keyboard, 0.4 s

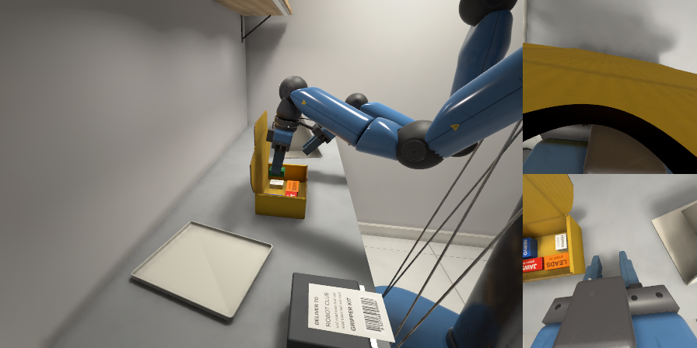R 170 325 887, -66 74 12, 18 0 98, 34. L 46 311 690, -17 99 3, 19 0 98, 29. Base. Camera 423, 0 44 90, 100 0 0

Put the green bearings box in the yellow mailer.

L> f59 w17 x29
